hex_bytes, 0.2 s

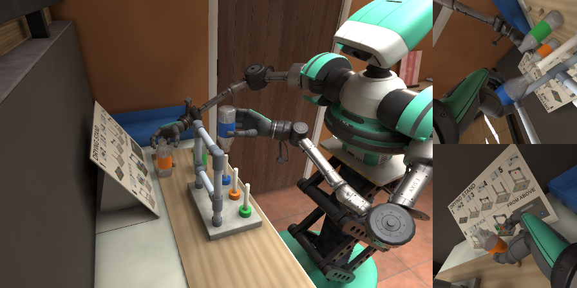R -195 531 890, 2 28 -96, -100 2 -1, 68, tips 15 6 124, 23 88 125, 6 88 125, -10 40 66, -21 39 59. L 35 383 742, -93 -10 -35, 36 -2 -93, 45, tips 15 -17 124, 21 -77 125, 4 -77 125, -12 -77 122, -28 -74 110. Camera 639, 0 51 86, 100 -1 0

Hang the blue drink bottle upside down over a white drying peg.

8008008008008008004BD8008008008008008008008008008008008008008008008467EA7F780C80C7DAB08800800800800800800800800800800800800800800800
